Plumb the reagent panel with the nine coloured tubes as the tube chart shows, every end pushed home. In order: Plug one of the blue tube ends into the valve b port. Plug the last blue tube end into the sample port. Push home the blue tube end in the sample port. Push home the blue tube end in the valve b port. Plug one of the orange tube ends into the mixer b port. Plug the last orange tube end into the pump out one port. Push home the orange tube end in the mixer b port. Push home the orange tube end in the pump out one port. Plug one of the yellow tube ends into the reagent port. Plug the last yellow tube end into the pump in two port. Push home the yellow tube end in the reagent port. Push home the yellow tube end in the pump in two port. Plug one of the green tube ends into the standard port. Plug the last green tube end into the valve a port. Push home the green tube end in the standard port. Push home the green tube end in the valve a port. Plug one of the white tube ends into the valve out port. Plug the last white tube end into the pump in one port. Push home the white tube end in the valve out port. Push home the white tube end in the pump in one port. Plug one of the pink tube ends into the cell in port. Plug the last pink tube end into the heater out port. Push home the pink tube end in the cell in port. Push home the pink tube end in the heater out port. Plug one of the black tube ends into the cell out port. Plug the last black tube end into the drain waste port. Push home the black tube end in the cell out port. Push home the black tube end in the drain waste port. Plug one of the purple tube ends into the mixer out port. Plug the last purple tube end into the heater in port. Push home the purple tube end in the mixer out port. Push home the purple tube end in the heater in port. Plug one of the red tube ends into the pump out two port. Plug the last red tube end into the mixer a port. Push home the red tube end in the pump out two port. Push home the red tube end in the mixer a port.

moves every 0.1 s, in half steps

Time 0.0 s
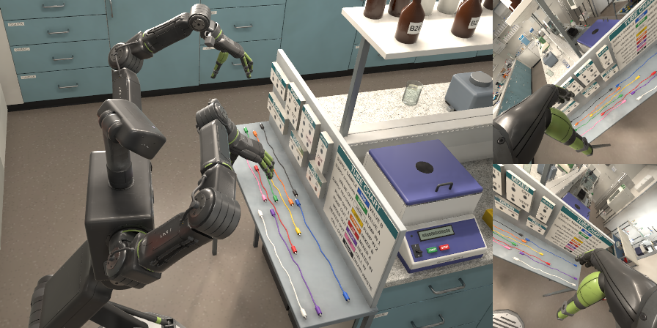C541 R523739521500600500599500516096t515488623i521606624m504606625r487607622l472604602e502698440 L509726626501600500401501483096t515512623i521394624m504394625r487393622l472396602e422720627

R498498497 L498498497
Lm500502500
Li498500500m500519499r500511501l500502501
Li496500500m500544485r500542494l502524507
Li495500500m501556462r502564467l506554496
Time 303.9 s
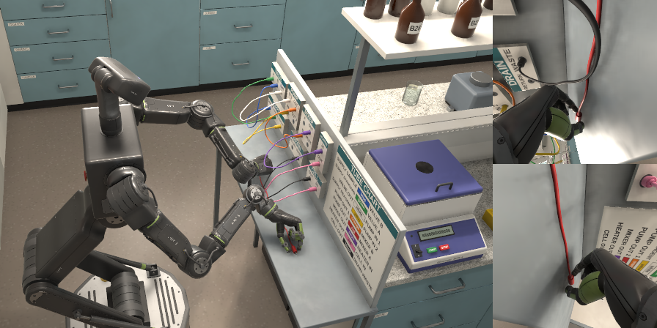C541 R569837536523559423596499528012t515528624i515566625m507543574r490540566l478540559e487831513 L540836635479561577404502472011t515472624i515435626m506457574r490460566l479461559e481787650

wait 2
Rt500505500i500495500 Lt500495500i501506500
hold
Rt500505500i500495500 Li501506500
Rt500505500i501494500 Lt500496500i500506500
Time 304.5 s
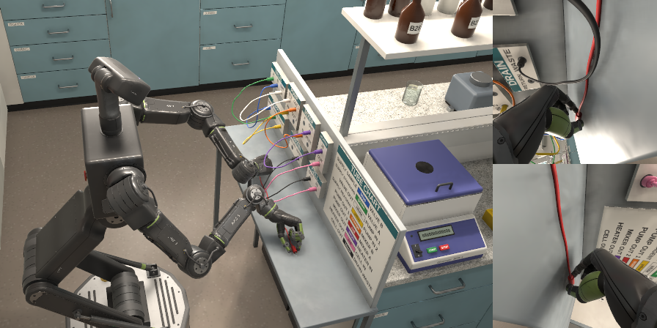C541 R569837535523559423596499528005t515532624i515561626m507543574r490540566l478540559e487831513 L540836635479561577404502472004t515467624i516440626m506457574r490460566l479461559e481787650

Rt500504500i501495500 Lt500496500i500506500
Rt500502500i500499500 Lt500499499i500503499
Rt500504498i500495498r500500499 Lt501494498i501507497m500500499r500500498l500500499
Rt501509497i501490496m500500497r500500497l501500498 Lt501489496i502511495m500500497r500500497l501500497
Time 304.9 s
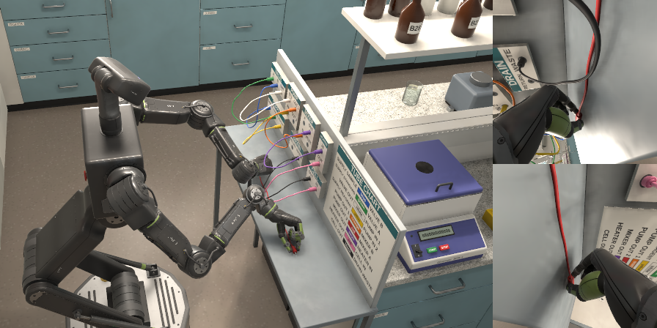C541 R569837536523559423596499528003t515534625i516560626m507544574r490540566l478540559e487831513 L540836635479561577404502472003t515467624i516442626m506457574r490460566l478461559e481787650

Rt501513496i502486495 Lt501486496i502512496
R496490501500498500500m500500497r500500497l501501497 L497492499500502500500m500500497r500500497
R494482499500494500500t501513496m500500497r500500497 L496482501500506500500m500500497r500500497l501499498
R490468500500484500500m500500497r500500497l501500498 L491468497500514500500i502512495m500500497l501499498
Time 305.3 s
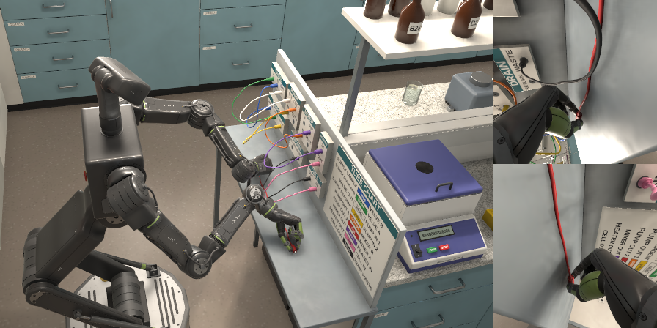C541 R569836536524559423596499529001t515535624i516558625m507544571r490540563l479540557e487831513 L540836635480561577404502473001t515466624i516442626m507456571r490460563l479461556e481786651

R484460499500474500500m500500497r500500497l500500498 L485460493500524500500m500500497r500500497l500500498
R482458498500470500500 L482458491500530500500m500500497r500500497l500500498
R482462498500472500500t502512496m500500497r500500497l500500498 L483462492500528500500
R488476501500484500500 L489478495500516500500i502512496m500500497r500499497l500499498
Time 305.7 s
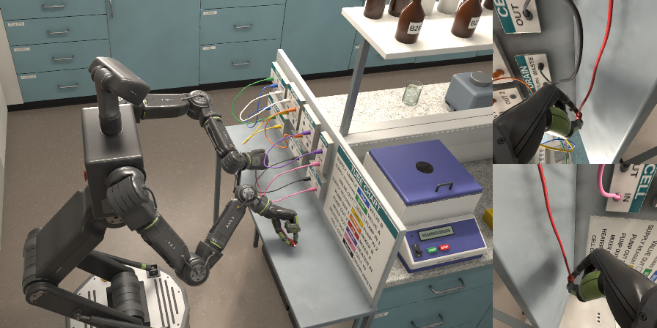C541 R566827536539560430587499549001t515535624i516558625m507544568r490540560l479540554e485830505 L537827633496561579400502493001t515466624i516442625m507456567r490460559l479460553e479781659

Rm500500497r500501497l500501498
L498498501i502513496m500500497l500499498
Rt501512496m500500497l500501498
Lm500499498r500499499l500499499
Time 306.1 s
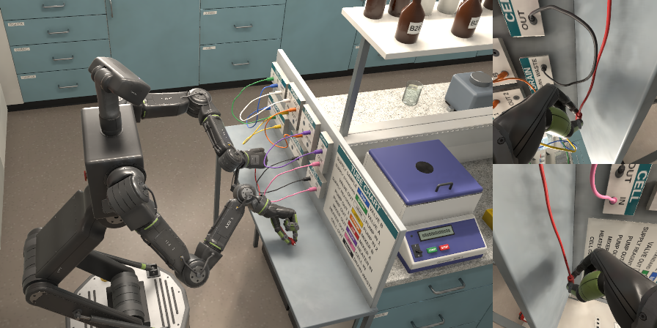C541 R566827536541560431586500551001t515535624i516558625m507544565r490541557l478541552e485830504 L537826633498561580400502496001t515466624i516443626m507456564r490459557l478459551e479781660

R496496501m500501498r499502499
hold
Lr499498499
hold
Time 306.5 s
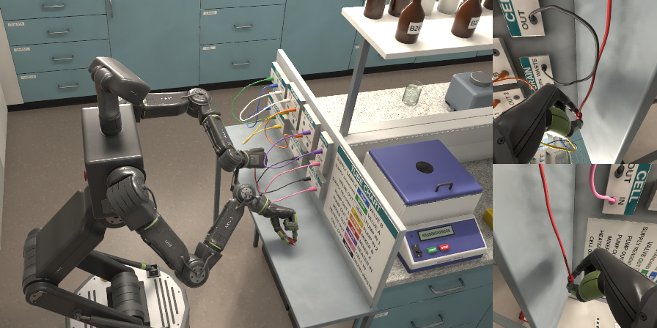C541 R566826536541560431586500550002t515535624i516558625m507545563r490543556l478541551e485830504 L537826633498561580400502496002t515466624i516443626m507455563r490457556l478458551e479781660

hold
R493494500500498500500 L494496499500502500500
R470482499498490501500 L477484487500508500500
R445468501498484501500 L453468474501516502500e496480515
R429454513498476501500 L441458470499526503500e491472523
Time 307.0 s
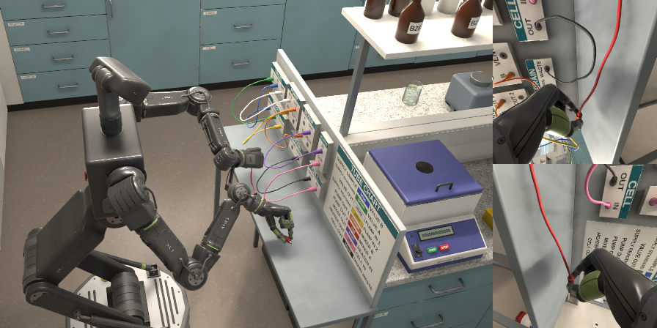C541 R560823536545559433583500556002t515535624i516558625m507545563r490543556l478541551e484831501 L533823630502560580400501502002t515466624i516443626m507455563r490457556l478458551e478779662

R425446529498468501500 L443454476499532503500
R435440554498462501500 L454454490499536503500
R448440572498458501500 L468456503500540500500
R453436580501456502500 L475458510500542500500
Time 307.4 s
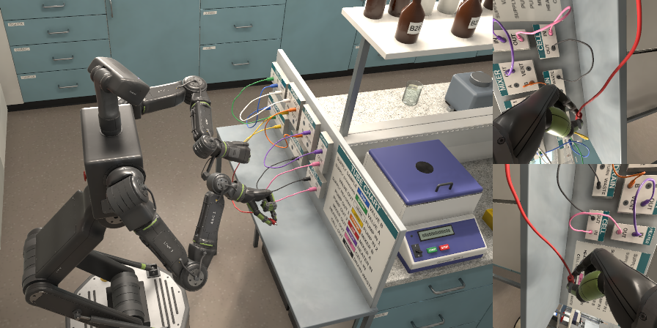C541 R547811547561559447565501576002t515535624i516558625m507545563r490543556l478541551e485829501 L524813627523560576404501529002t515466624i516443626m507455563r490457556l478458551e473772671

R454434582501456502500 L478458510498544501500
R457434583500460500500 L480456509498544501500
R462434582500466500500 L485454506500542500500e439464559
R470432584500474500500 L492452498500540500500e443464548
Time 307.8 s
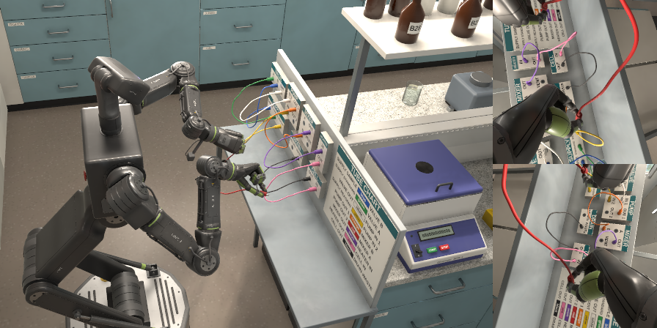C541 R539798565573560467540502592002t515535624i516558625m507545563r490543556l478541551e494824513 L521804628546560565419500558002t515466624i516443626m507455563r490457556l478458551e461765685

R476432585500480500500e555438574 L498450494498538501500e445470540
R479430587500484500500e564416558 L503446493498538501500e446474537
R481430586501486502500e563400546 L506446491500538500500e447474532
R483430585501488502500e554394540 L508446490500538500500
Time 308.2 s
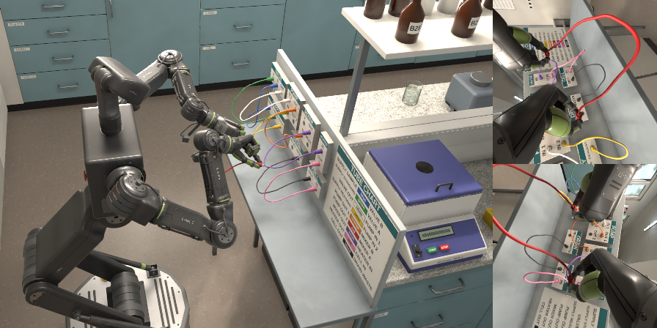C541 R535783585577560477528502596002t515535624i516558625m507545563r490543556l478541551e507807527 L522793626563560549438500579002t515466624i516443626m507455563r490457556l478458551e450759692

R484434579500488500500e543396534 L513448494501538502500
R486448561500490500500e526416528 L532458500505534504500
R489464541501492502500e516442516 L554472509510526508500
R495480521e509464503 L582484517518522512500
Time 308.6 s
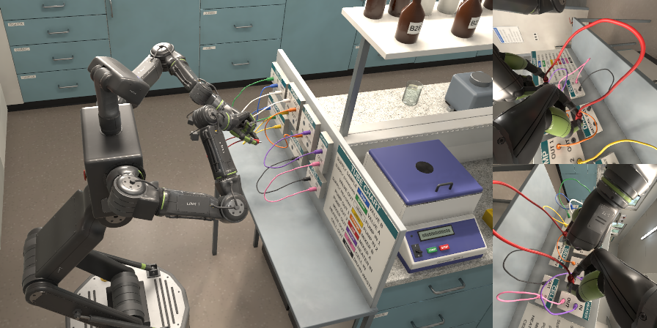C541 R532772599578560482521503598002t515535624i516558625m507545563r490543556l478541551e514788534 L529785627571561536459494591002t515466624i516443626m507455563r490457556l478458551e445753694

Re505480494 L598492523525518515500
R502498496 L600498533526514514500
L593498540523512513500
L577498549516508509500
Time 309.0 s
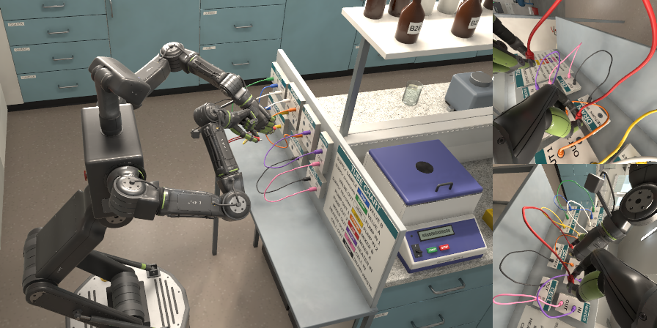C541 R533772600578561483520502598002t515535624i516558625m507545563r490543556l478541551e515786533 L551784634568562539471474592002t515466624i516443626m507455563r490457556l478458551e456749686

L561496550509506503500
L544498540
L530498523
L516496509
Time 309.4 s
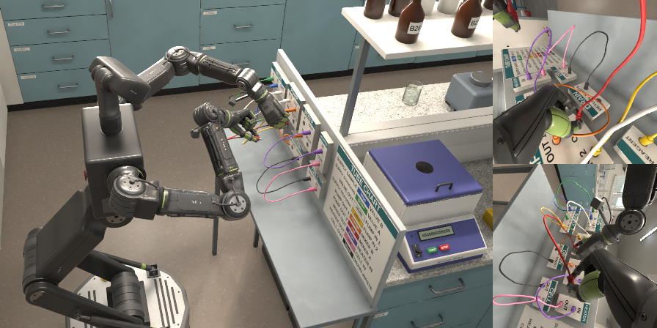C541 R532771600578561483520502598002t515535624i516558625m507545563r490543556l478541551e515786533 L562785643568562540474470592002t515466624i516443626m507455563r490457556l478458551e460751683

R498498497
hold
hold
hold
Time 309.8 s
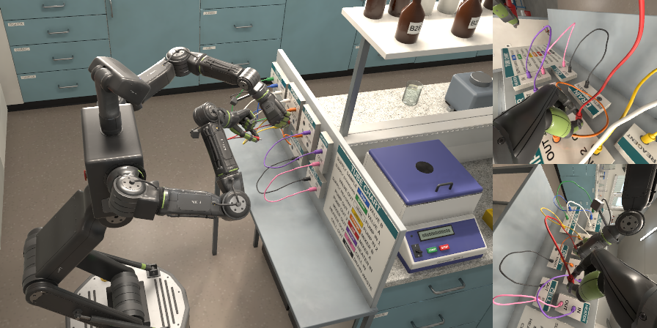C541 R532771600578561483520502598002t515535624i516558625m507545563r490543556l478541551e515786533 L562784643568561540474470592002t515466624i516443626m507455563r490457556l478458551e460751683

hold
R499498496 L499498496
R501498494
hold
R498498497
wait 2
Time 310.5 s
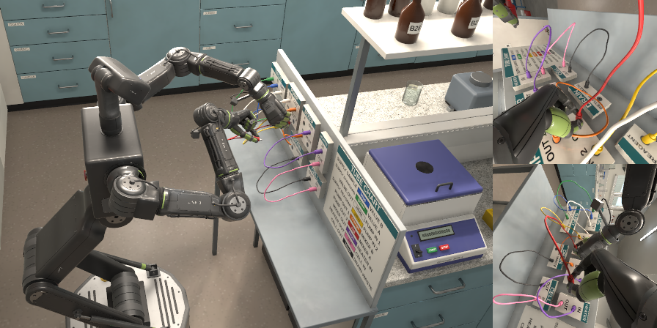C541 R533771600578561483520502598002t515535624i516558625m507545563r490543556l478541551e515786532 L562784643568561540473470592002t515466624i516443626m507455563r490457556l478458551e460751683

hold
Le507526500
L499496496e514552500
Le513556498
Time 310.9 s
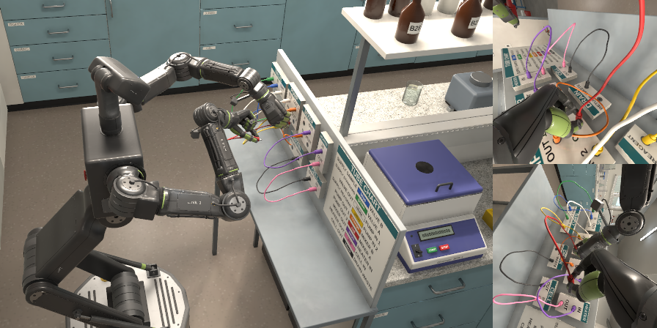C541 R532771600578561483520502598002t515535624i516558625m507545563r490543556l478541551e515786532 L562784643568562540473470592002t515466624i516443626m507455563r490457556l478458551e462757683

Le515556494
Le515558490
Re501504502 L498494497502500499500e515552487
Re500506500 Le518556483
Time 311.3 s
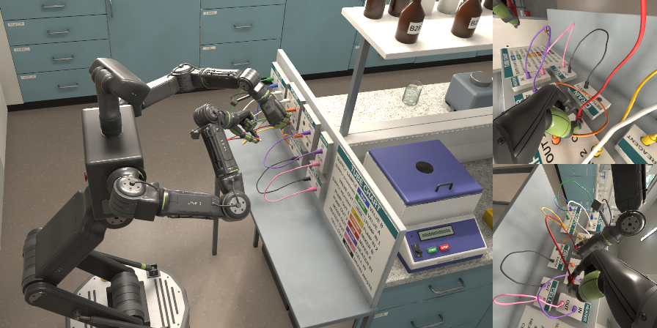C541 R533772600578561483520502598002t515535624i516558625m507545563r490543556l478541551e515787533 L562784643568561540473470592002t515466624i516443626m507455563r490457556l478458551e464768682

L499492496e517552479
L499500496e516550477
Le518552470
L498496497e519548468
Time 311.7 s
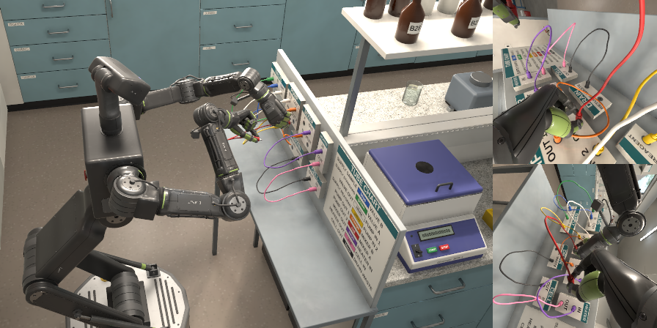C541 R533771600578561483520502598002t515535624i516558625m507545563r490543556l478541551e515786533 L562785643568562540473470592002t515466624i516443626m507455563r490457556l478458551e468779677

L498496497502502499500e518548463
Le517546461
Le517534464
Rt502512496
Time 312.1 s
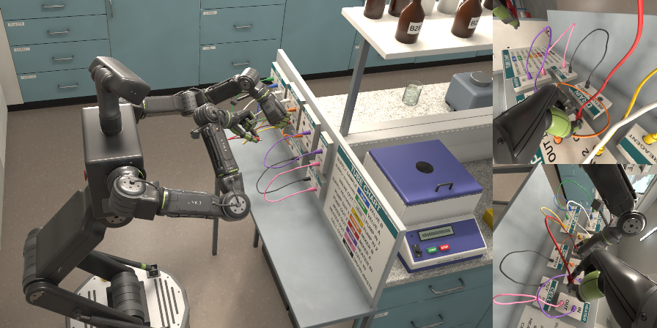C541 R533771600578561483520502598002t515535624i516558625m507545563r490543556l478541551e515786533 L562785643568561539474470592002t515466624i516443626m507455563r490457556l478458551e471789669

hold
hold
L498498504501502502500
L498498508501504504500
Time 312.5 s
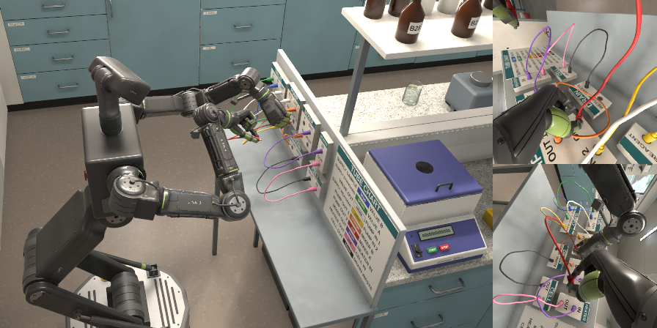C541 R532771600578561483520502598002t515535624i516558625m507545563r490543556l478541551e515786533 L562785643568562539475469592002t515466624i516443626m507455563r490457556l478458551e471789669

L502498506
L504498502
L506498501
L506496501
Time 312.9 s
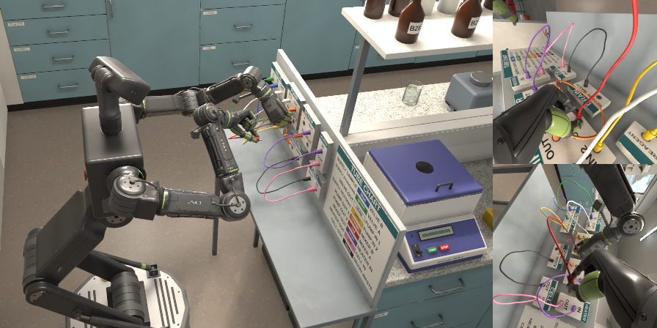C541 R533771600578561483520502598002t515535624i516558625m507545563r490543556l478541551e515786532 L564785645568563539476469592002t515466624i516443626m507455563r490457556l478458551e472788669

L506496501
L506498501
L506500501502498499500
hold
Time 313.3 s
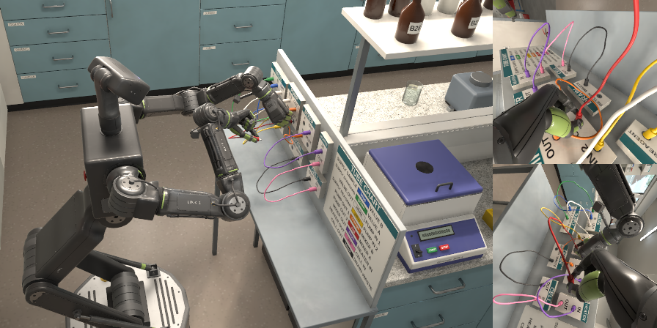C541 R532771600578560483520502598002t515535624i516558625m507545563r490543556l478541551e515786533 L564785645567562540475468592002t515466624i516443626m507455563r490457556l478458551e472787668

hold
hold
L506500501t501483494i503517493
L509500503t503472489i505527487m500500501r500500501l501500501
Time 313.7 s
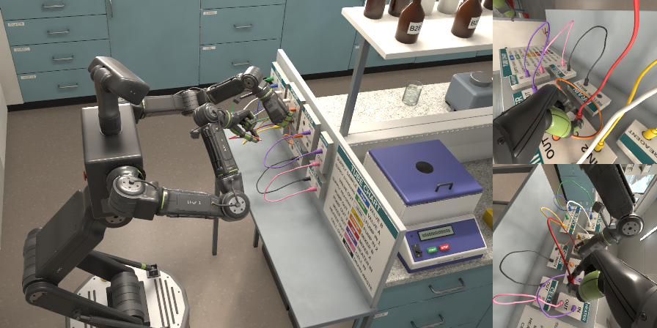C541 R532771600578561483520502598002t515535624i516558625m507545563r490543556l478541551e515786532 L565785645567562540475468592002t516466624i516443625m507455563r490457556l478458551e472787668

L512500504t504465483i507534481
L512500504
L513502505500502500500m500500499r500500499
R502500499 L515502507l500500499
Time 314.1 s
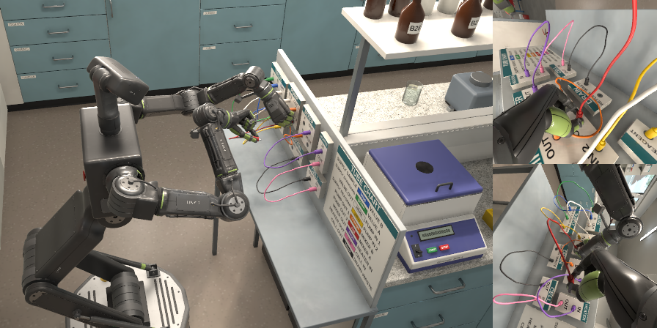C541 R532771600578560483520502598002t515535624i516558625m507545563r490543556l478541551e515786532 L565785645568563539477468592000t518464624i516443625m507455563r490457557l479458552e473787668

Lt502466483
hold
hold
L505500504500500500500t500469485i506532483m500500501r500500501l500500501
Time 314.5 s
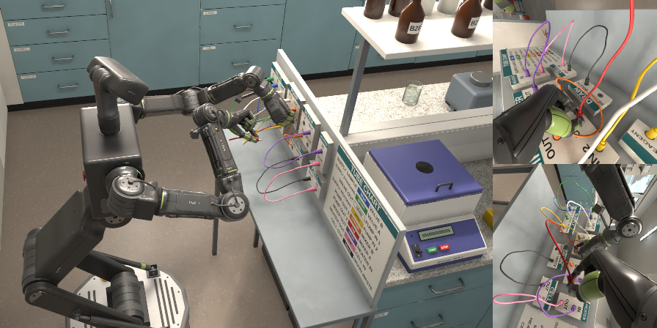C541 R532771599578560483520502598002t515535624i516558625m507545563r490543556l478541551e515786532 L566784645568563539477468592000t519464624i516443625m507455563r490457556l478458551e473786667

L501498502t499483493i503518492m500502503r500502503l500500503
L500498500t497500499i500500498m499500506r500502505l501502507
L497498499501500494500t496506501i499494500m499501507r500502508l501502504
L489500498505504482500t496506501i499493500l500501503
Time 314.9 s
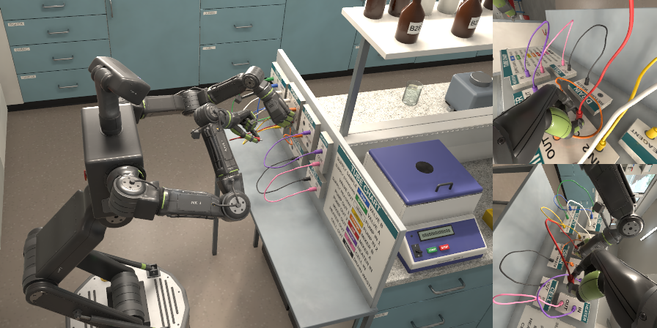C541 R533772600578561483520502598002t515535624i516558625m507545563r490543556l478541551e515786532 L566784645570560539476468592004t516467624i516439625m506456569r490460563l479460556e473787668

L479504495508508470500t496506501i499494501m500500502l500500502
L471506493510508464500t498504500i499497500m500500502r500500502
L469506494510508462500t500501500i499500500m500500502
L472506495510510462500i500501500m500500502r500500501l500500501
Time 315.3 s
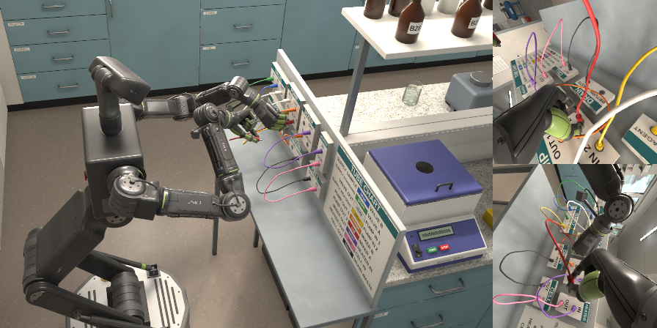C541 R532771600578561483520502598002t515535624i516558625m507545563r490543556l478541551e515786532 L561785644585537538473468591010t514472624i515436625m506456572r490460566l478460558e463798674

L477506494509508467500t501499500m500500502
L485502496505504479500m500500502
Ll501501501
hold
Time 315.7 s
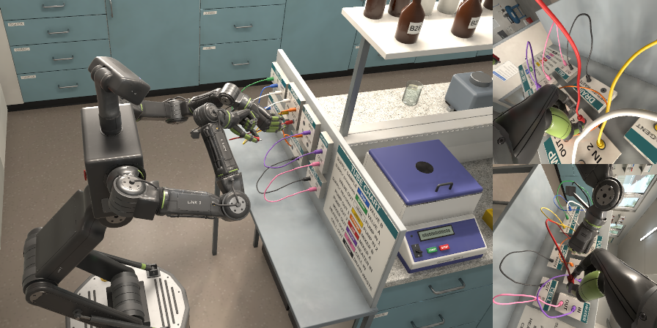C541 R532771600578561483520502598002t515535624i516558625m507545563r490543556l478541551e515786532 L558785644590524536472469591009t515471624i515436626m506457574r490460566l478461559e456805677

hold
hold
hold
hold
L505498497t500495500i500505500
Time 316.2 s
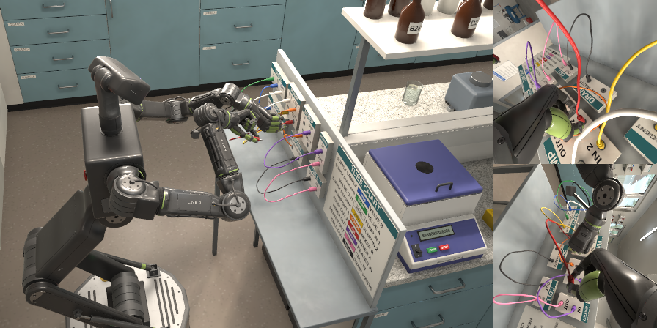C541 R533772600578561483520502598002t515535624i516558625m507545563r490543556l478541551e515786532 L558785644590525536472469591009t515471624i515436626m506457574r490460566l479461559e456805677

L509500496
L507500495t500495500i500506500
Lt500499499i500502499
Lt501494498i501506498m500500499r500500499l500500499
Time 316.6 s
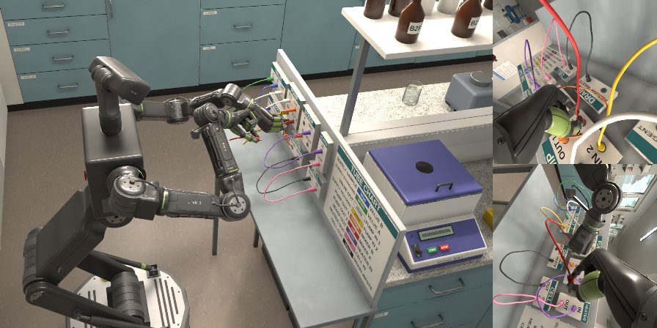C541 R533772600578561483520502598002t515535624i516558625m507545563r490543556l478541551e515786532 L560786643590525536472469591002t515466624i516442626m506457574r490460566l479461559e457805676

Lt500497500i500501500m500500501r500499500l500500501
L501496502t500497500i500503500m500500499r500500499l500499500
L506494505t500495498i501506498m500500498r500500498l500500498
L512496507t501491497i502510496m500500497r500500497l501500497
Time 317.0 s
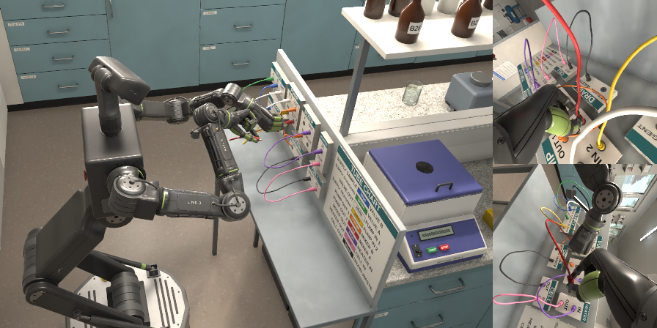C541 R532771600578561483520502598002t515535624i516558625m507545563r490543556l478541551e515786532 L561785644590525536472469591000t515463624i516444625m506456573r490460565l479460559e457804676

L512500507t500493498i501508498m500500497r500500497l501500497
L511500505t500495499i501505499m500500497r500500497l501499498
Lm500500497r500500497l500500498
Lm500500497l500499498
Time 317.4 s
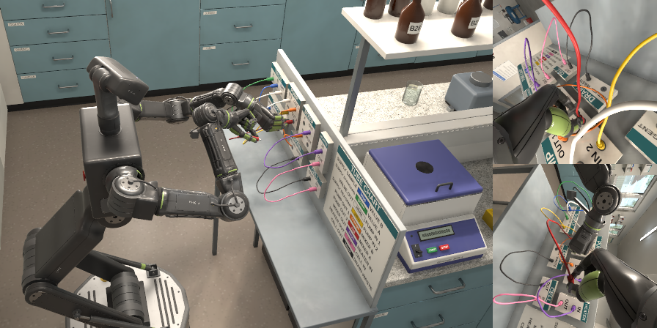C541 R532771600578560483520502598002t515535624i516558625m507545563r490543556l478541551e514786532 L561785644590525536472469591000t516463624i517446625m506456570r490460561l479460556e458804676

hold
L512500507m500500498r500499499
L517502510
L523502513
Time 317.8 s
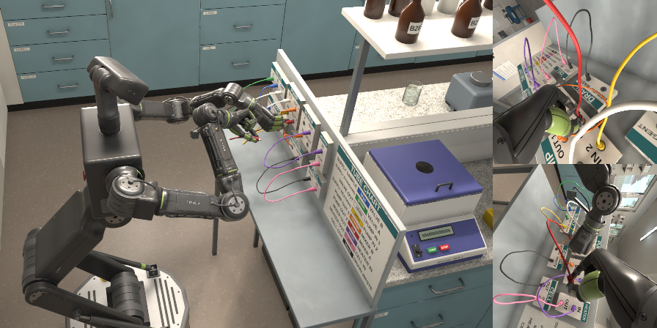C541 R532771600578560483520502598002t515535624i516558625m507545563r490543556l478541551e514786532 L561786644590525536472469591000t517463624i517446625m506456567r490459560l479459554e458804676

L526500514
L528500512
R507502500500500500500 L525504512
L519504514502498499500
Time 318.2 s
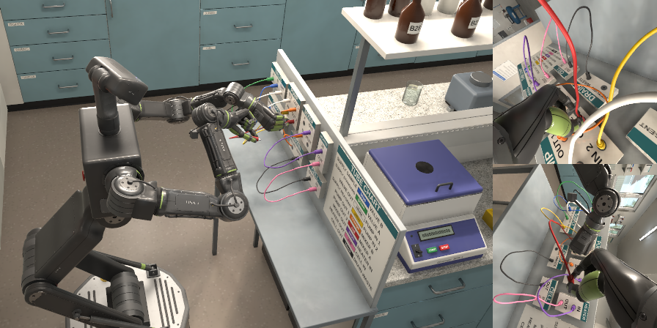C541 R532771599578560483520502598002t515535624i516558625m507545563r490543556l478541551e515786532 L562785644590525536472469591000t517463624i517446625m506456567r490459560l479459554e459803676

hold
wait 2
L516502509t499496499i500503499m500500501
L509500503t499501500i499497500m500500502r500500502l500500502
R504500502e504492492 L506498501500500500500t498506501i498491501m500499504r500500504l500500503
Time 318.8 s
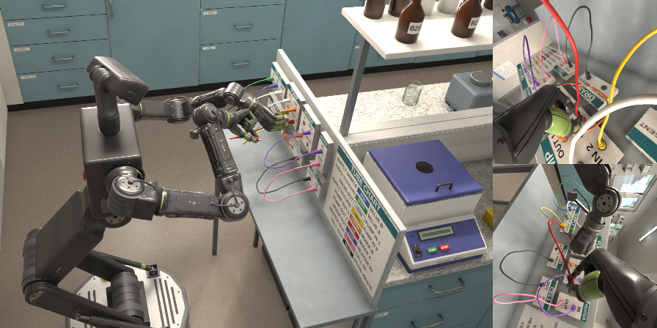C541 R532771600578560483520502598002t515535624i516558625m507545563r490543556l478541551e515786532 L562785644590524536472469591000t516464624i517445624m506456568r490459561l479459555e458803676

R499500503500496500500e505486487 L502496499t498508501i498489501m500499504l500501505
R493498507501484502500e505484479 L494494495t498509501i498488501m500499503r500499503l501502503
R489496515499470503500e507482468 L482492491t499507500i500494500m500500502r500500502l500501503
R480494524499456503500e507488461 L461482486t500502500i500498500
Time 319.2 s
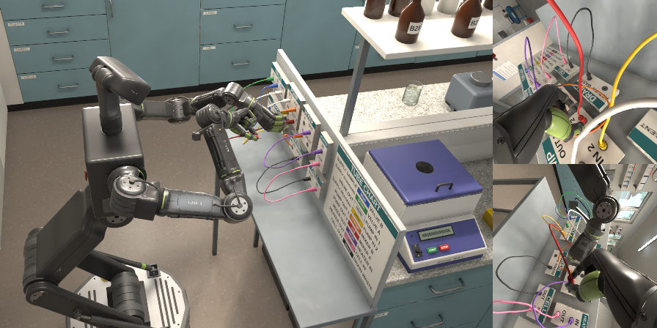C541 R531772603579561495505503600002t515535624i516558625m507545563r490543556l478541551e516783528 L560784644590525536472469591013t515473625i515434625m506455572r490459565l479461559e458804676

R478494532501448504500e503502466 L446474481i500501500m500501501
R498494536502450506500e498514482 L430470480494496502500m500501501r500501501
R527496535501460504500 L419468481485490503500t500499500
R563498535501478502500 L407472481475484505500m500501501e485514503
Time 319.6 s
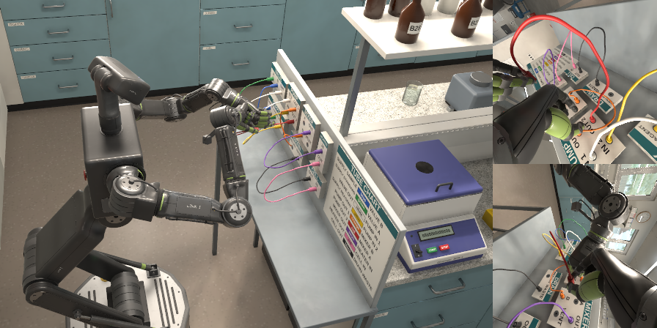C541 R534771612575564520472502596002t515535624i516558625m507545563r490543556l478541551e516784524 L545778640588528538468476592012t515472625i515435625m506456573r490460566l478461560e454804679

R588498532501492502500 L399480484465476509500m500500501
R599496531 L398488490464470510500
R601496530 L404498498465466509500
R595496529 L419520517471460508500
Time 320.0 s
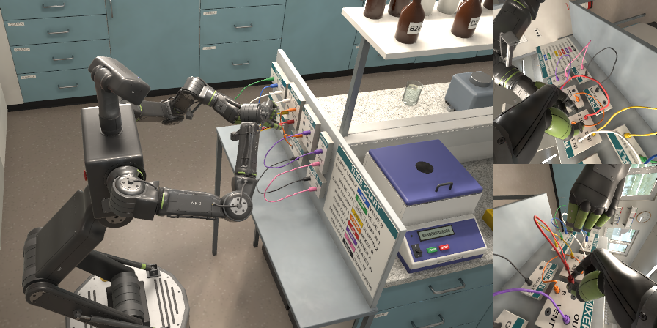C541 R555771619573564521471502596002t515535624i516558625m507545563r490543556l478541551e516781528 L523777639576544547449497586011t515472625i515435625m507456574r490460566l478461560e451808679

R582498524 L436538537478456507500
R560498517 L447554553486452507500e460534501
R540496512 L454564563488448508500
R518496505 L455566565491448508500
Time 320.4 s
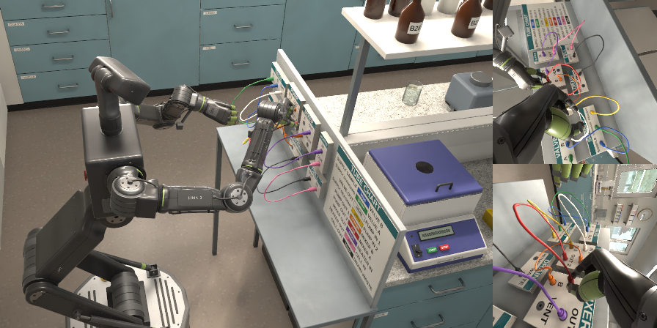C541 R567771623574564521471502596002t515535624i516558625m507545563r490543556l478541551e516778533 L512791652553554565422502562011t515472625i515435625m507456574r490460566l478461560e442815680

L458564563493450507500
L462556555493454507500
L470544545495464506500
L483524524498480504500
